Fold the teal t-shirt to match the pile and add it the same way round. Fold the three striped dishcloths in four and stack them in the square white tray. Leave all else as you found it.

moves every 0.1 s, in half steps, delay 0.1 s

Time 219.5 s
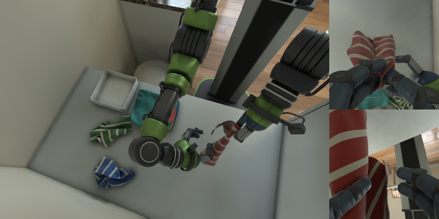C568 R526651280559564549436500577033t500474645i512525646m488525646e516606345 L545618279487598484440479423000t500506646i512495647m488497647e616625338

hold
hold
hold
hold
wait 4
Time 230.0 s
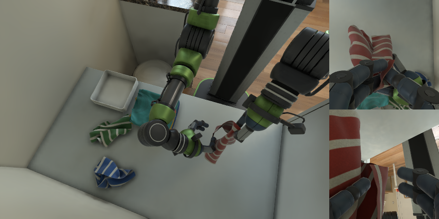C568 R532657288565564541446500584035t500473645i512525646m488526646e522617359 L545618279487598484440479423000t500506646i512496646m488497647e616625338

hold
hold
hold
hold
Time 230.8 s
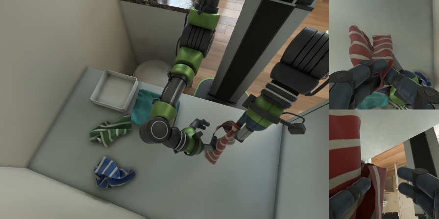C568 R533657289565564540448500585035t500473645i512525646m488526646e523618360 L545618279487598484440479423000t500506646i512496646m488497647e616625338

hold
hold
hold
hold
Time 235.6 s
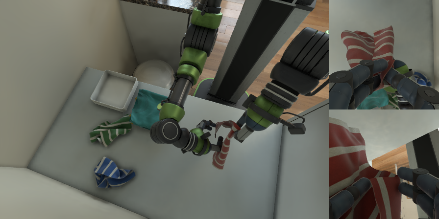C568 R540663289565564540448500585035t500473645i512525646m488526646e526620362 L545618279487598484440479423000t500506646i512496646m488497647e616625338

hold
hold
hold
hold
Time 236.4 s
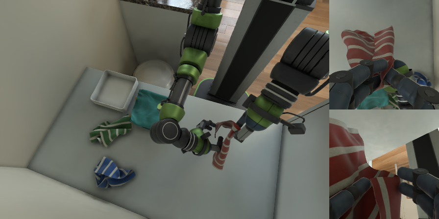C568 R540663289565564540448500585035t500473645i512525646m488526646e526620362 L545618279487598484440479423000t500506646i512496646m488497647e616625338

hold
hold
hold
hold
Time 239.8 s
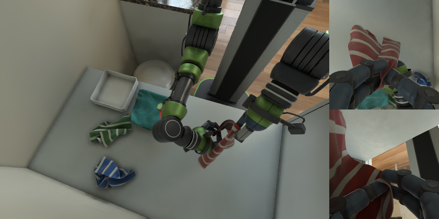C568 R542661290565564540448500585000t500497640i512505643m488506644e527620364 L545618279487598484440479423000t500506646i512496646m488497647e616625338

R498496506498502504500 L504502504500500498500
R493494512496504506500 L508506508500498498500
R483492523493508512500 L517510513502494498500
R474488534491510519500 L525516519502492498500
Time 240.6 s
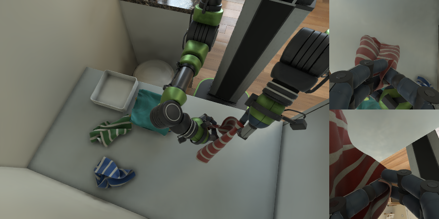C568 R536659296559574532453499588000t500497640i512505643m488506644e529625373 L549622282489598485444481420000t500506646i512496646m488497647e619627341

R471478546486516529500 L536530530504486496500
R472476544486516531500 L536532532506486496500
R476476541488518531500 L534532532506486496500
R478474541490518533500 L534534532508486496500
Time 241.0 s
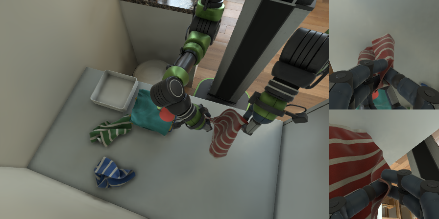C568 R531656302549585520462500592000t500497640i512505643m488506644e533628384 L554627286492599486450484415000t500506646i512496646m488497647e625628345

R482472539492520535500 L534534534508484496500
R484472537492522535500 L534534534510484495500
R486470537492524535500 L532534536510482495500
R486470537494524534500 L532536536510484495500
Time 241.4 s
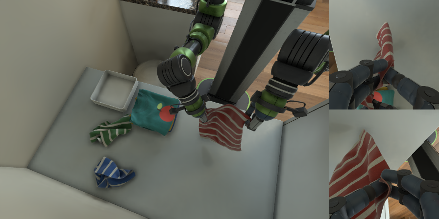C568 R527653308535593511472499596000t500497640i512505643m488506644e537630393 L559632291495599490456489411000t500506646i512496646m488497647e630629349

R488466535494524536500t500517490 L530536538510484495500
R490466533494524536500 L530536538510484495500
R492464531494524534500m500483492 L530536538510484495500
R496466528494522532500 L528534534510484497500
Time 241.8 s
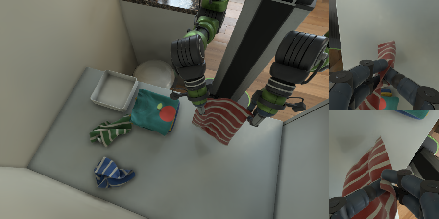C568 R525648313518598504485498599000t500497640i512505643m488506644e541630400 L564638297498600495464495407000t500506646i512496646m488497647e634630352

R497472522494518526500 L522528529508488498500
R499480516497512520500t500518490m500483491 L517520521506490498500
R500488508499508512500i500484492 L511512513
hold
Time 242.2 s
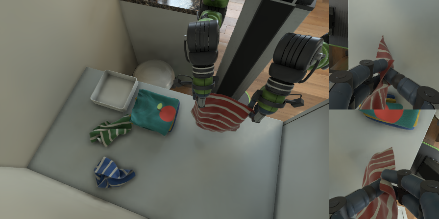C568 R523644317503600500495500600000t500497640i512505643m488506645e543631406 L568642301500600499471499404000t500506646i512496646m488497647e638630354

Rt500518489 L502502504
Ri500483492
hold
hold
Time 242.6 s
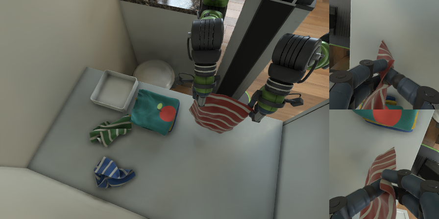C568 R523643317500600500497500600000t500497641i512505644m488506645e543630406 L568643302500600500472500404000t500506646i512496646m488497647e639630355

hold
hold
hold
hold
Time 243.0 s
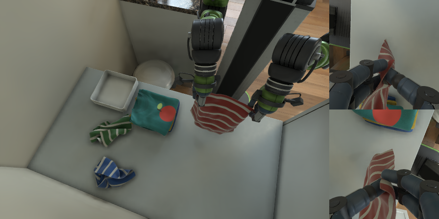C568 R523643317500600500497500600000t500497641i512505644m488506645e543630406 L568643302500600500472500404000t500506646i512496646m488497647e639630355

hold
hold
hold
hold
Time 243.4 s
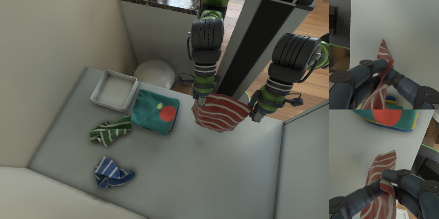C568 R523643317500600500497500600000t500497641i512505644m488506645e543630406 L568643302500600500472500404000t500506646i512496646m488497647e639630355

hold
hold
hold
hold
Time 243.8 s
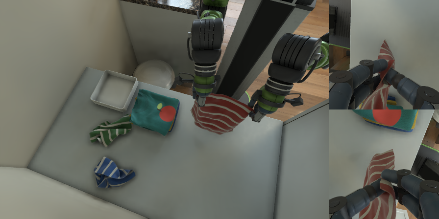C568 R523643317500600500497500600000t500497641i512505644m488506645e543630406 L568643302500600500472500404000t500506646i512496646m488497647e639630355

hold
hold
hold
hold
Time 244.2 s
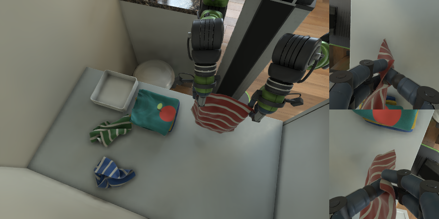C568 R523643317500600500497500600000t500497641i512505644m488506645e543630406 L568643302500600500472500404000t500506646i512496646m488497647e639630355

hold
hold
hold
hold
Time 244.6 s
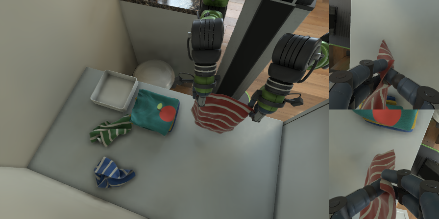C568 R523643317500600500497500600000t500497641i512505644m488506645e543630406 L568643302500600500472500404000t500506646i512496646m488497647e639630355

hold
hold
hold
hold
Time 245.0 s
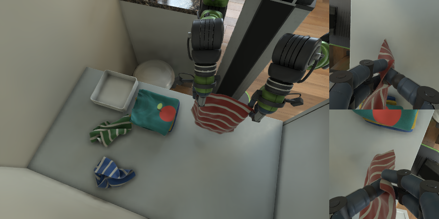C568 R523643317500600500497500600000t500497641i512505644m488506645e543630406 L568643302500600500472500404000t500506646i512496646m488497647e639630355

hold
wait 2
R500500504
R502502506 L504502506
R503506512 L507504510
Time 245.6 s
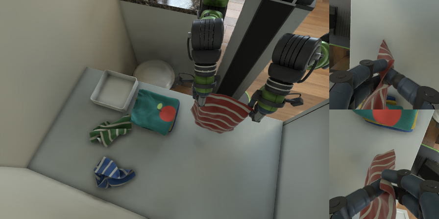C568 R523643317500600500497500600000t500497641i512505644m488506645e543630406 L568643302500600500472500404000t500506646i512496646m488497647e639630355

R503512520 L513510517
R504520526498502500500 L515516523
R504530530 L520524527
R502536528500504500500 L517532523t500469479
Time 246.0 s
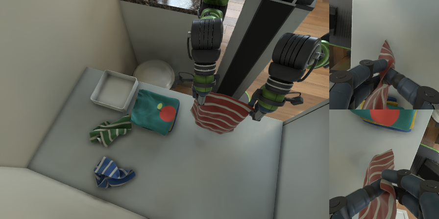C568 R523645319500600500497500600000t500497641i512505644m488506645e544630409 L569645304500600500472500404000t500506646i512496646m488497647e641631356

R499540518 L513536509502500500500
R496542504504504500500 L506540494504500500500
R491542486 L499540476506500500500
R488542473506504500500 L492540464506500500500
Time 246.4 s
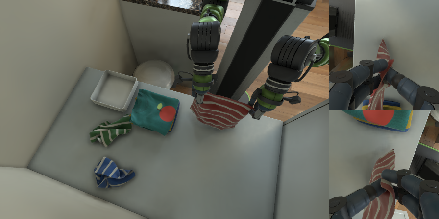C568 R523651322500600500499500600000t500497641i512505644m488506645e545630415 L572650306500600501472501404000t500506646i512496646m488497647e646630358

R484540461506502502500 L487540455506500500500
R483540453506504502500 L485538449506500500500
R483538449506502502500 L485538449506500498500
R483538449506504500500 L487538449
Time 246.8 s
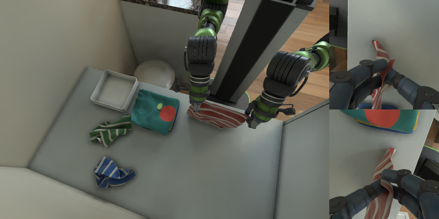C568 R521657317500600504501496600000t500497641i512505644m488506645e544630410 L570656300501600504472505404000t500506646i512496646m488497647e643631357

R483538451 L487538453
R485538455 L487538455502500500500
R485538457502502500500 L488538459
R488538459 L488538459502500500500
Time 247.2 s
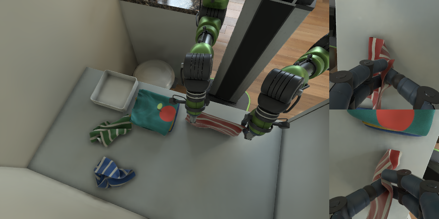C568 R518663309501600507502493600000t500497641i512505644m488506645e542631402 L567662292502600507472507404000t500506646i512496646m488497647e638630354

R488538459502502502500 L486538459
R488538459 L488538459
R488538459 L486538459500500500500
R486538459500502500500 L488536459
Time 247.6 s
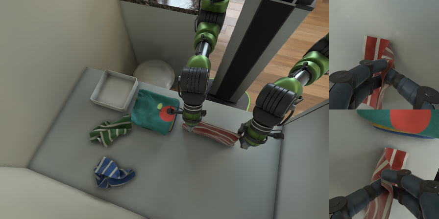C568 R516670302500600508503492600000t500497641i512505644m488506645e540630397 L565669285502600508472508404000t500506646i512496646m488497647e635630351

R486536459500502500500 L488536459502500500500
R486536459 L488536459
R488536459500502500500 L488536459
R488538459502502500500 L487536457
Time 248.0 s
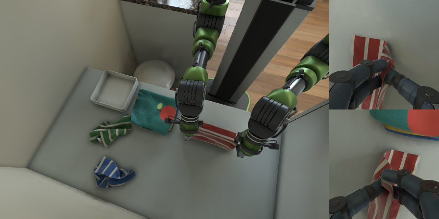C568 R514676296501600509504491600000t500497641i512505644m488506645e538630391 L563674279503600509472509404000t500506646i512496646m488497647e631629347

R487538457 L486536459500500500500
R488536459 L488536459
R488532463500502502500 L488532463
R490526469 L490526469
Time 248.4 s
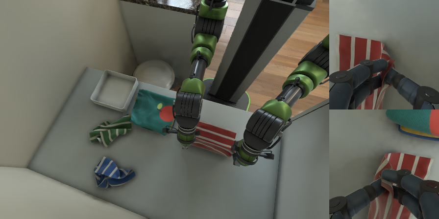C568 R512682289501599510505490599000t500497641i512505644m488506645e536628384 L561680272503600509472510405000t500506646i512496646m488497647e627628343

R493520478500502500500 L493518478500500500500
R495512486 L495512486
R498506494
hold
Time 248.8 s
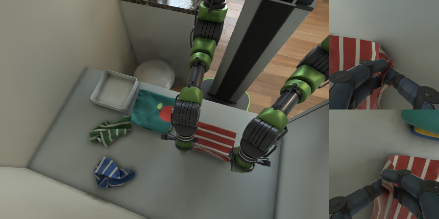C568 R510686285501599511506489599000t500497641i512505644m488506645e535627379 L559684267503599510472510405000t500506646i512496646m488497647e625627340

hold
L502500500
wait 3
R502500506498500500500 L502498508498500502500
R505500512494502500500 L505498514494500502500
